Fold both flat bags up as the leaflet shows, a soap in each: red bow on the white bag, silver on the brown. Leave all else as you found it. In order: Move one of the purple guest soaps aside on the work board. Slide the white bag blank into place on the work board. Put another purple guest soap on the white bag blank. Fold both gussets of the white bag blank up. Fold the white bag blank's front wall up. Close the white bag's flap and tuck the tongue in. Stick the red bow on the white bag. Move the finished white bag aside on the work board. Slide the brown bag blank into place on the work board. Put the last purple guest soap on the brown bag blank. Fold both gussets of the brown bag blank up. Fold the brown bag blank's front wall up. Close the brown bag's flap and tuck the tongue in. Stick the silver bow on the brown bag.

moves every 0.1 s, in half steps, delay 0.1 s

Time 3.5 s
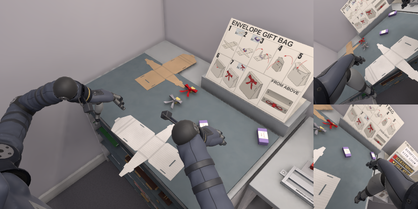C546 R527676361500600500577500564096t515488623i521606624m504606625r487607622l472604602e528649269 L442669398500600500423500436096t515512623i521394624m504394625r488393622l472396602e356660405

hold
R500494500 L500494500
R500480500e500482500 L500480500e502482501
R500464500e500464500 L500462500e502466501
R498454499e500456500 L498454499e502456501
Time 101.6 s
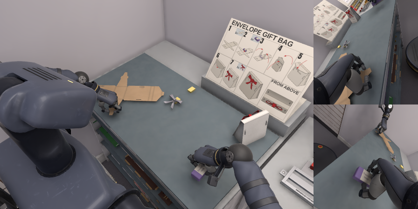C546 R526702353499600500427500569021t517522607i517570608m506545563r490543556l478542551e560657262 L425709434500600500401500517010t518471606i518436608m507455563r490457556l478458551e344616412

L438500429500536500500
L457500420499542502500
L480500416499546502500
L499500416499546502500
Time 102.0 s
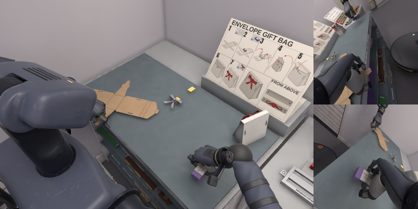C546 R526702353500600500427500569021t517522607i517570608m506545563r490543556l478542551e560657262 L416709418500600501411500545010t518471606i518436608m507455563r490457556l478458551e343608408

L510500418499546502500t500495498
L514500423500546500500t500497498i501505498
L520500425498546499500t500497499m500501502r500500501l501500501
L528500423498544499500i501504499r500501502l501501502
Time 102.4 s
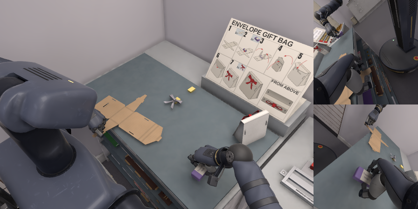C546 R526702354500600500427500569021t517522607i517570608m506545563r490543556l478542551e560657262 L418709403500600501428500569010t518471607i518436608m507455563r490457556l478458551e344610409

L548500429499534502500m500501503r500501503
L567500436499520502500
L583504449
L591506459501498498500
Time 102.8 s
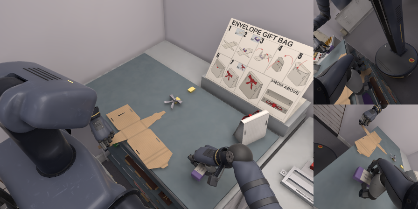C546 R526702353500600500427500569021t517522607i517570608m506545563r490543556l478542551e560657262 L429709388500600500444500583009t518471607i518437608m507456566r490458559l479459553e345629413

L595508463501490498500e561642508
L597508465500486500500
L597508467500482500500
L596508469500480500500i500504498l500500501
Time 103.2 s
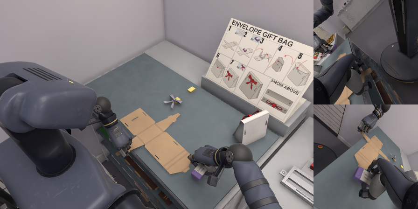C546 R526702354500600500427500569021t517522607i517570608m506545563r490543556l478542551e560657262 L450711381500600500438500579009t518471607i518437608m507456566r490458559l479459553e357660415

L595506471500480500500t500496498i500505498r500500499l500499500
Rt499505498 L597506472498480499500i501505497m500499498r500499498l500499499
L597506475499478497500t500495497i501506497l500499498
L594506475501478498500t500494497i501507497m500499498r500499498
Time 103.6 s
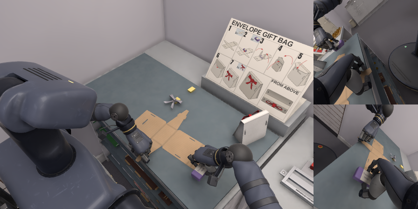C546 R526702354500600500427500569021t516522607i517570608m506545563r490543556l478542551e560657262 L473713374500600499426500567009t518471607i518437608m507455565r490458557l478458552e383682413

L576504478501480498500m500500498
L554504482501486498500t500495498i501505498m500500499
L527502491t500498499i501502499m500500501
L508500498500498500500t500501500i500499500r500500501
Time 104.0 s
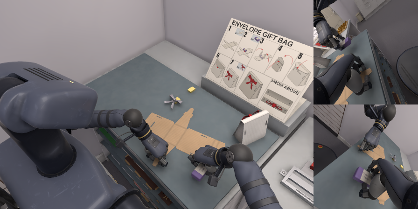C546 R526702353500600500427500569021t516522607i517570608m506545563r490543556l478542551e560657262 L485714370500600500419500559009t518471607i518437608m507455563r490457556l478458551e394687410

Lt500503501i500498500
Lt499504500i499496500
Lt499508500i499491500m500501503r500502502l500501501
Lm500501505r500502504l501503503
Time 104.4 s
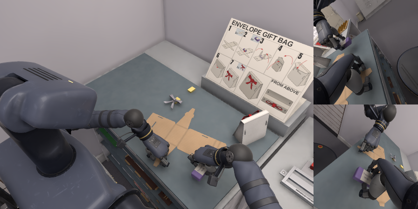C546 R526702354499600500427500569021t516522607i517570608m506545563r490543556l478542551e560657262 L485714370500600500419500558015t518474607i517433608m507455565r490457557l478458552e395688410

Lt499504499m500500506r500500504l500501503
Lm500500506r500500504l501501506
Lr500499503
Lm500501503r500500502
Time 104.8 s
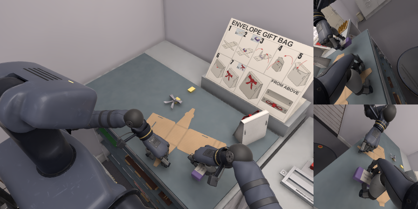C546 R526702353499600500427500569021t516522607i517570608m506545563r490543556l478542551e560657262 L485714370500600500419500559023t517480606i517427608m507456573r490459563l479461558e395688410

Lr500500502l500500502
L502496504t500499500i500501499r500502502
L519476526t500497500i500503499m500500499r500501501l501500500
L540458556t500498500i500502500m499500500r500501501l501500500
L558466580t500498500i500502500
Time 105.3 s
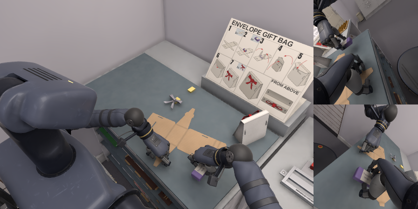C546 R526702353500600500427500569021t516522607i517570608m506545563r490543556l478542551e560657262 L488711374500600500419500559020t517478606i517429607m507457574r490460565l479461559e399685413

R497500508500498500500 L566488593i500500501
R485498542500496500500 L569498597i500499500
R469498582500494500500e503520592 L569500599t500501500i500499500
R460496603500492500500 L570500602
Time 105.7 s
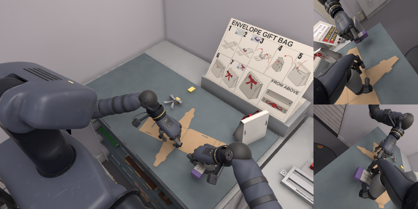C546 R525702357500600500427500568021t516522607i517570608m506545563r490543556l478542551e561659266 L500708391499600500419500559018t517477606i517429608m506457574r490460566l479461560e407682416

R461496605500492500500 L568500601
R460496603500494500500 L568498598
R461496601501494498500 L569498597
R460496603503492499500 L570500598
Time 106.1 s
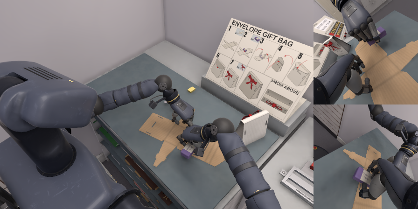C546 R516701382499600499423500563021t516522607i517570608m506545563r490543556l478542551e557663297 L517708415499600499419500559019t517478606i517429608m506457574r490460566l479461560e426673419

R461496601503492499500 L568502594
R467496581 L555500578
R478496557501496498500 L540498556
R489498528 L522498528
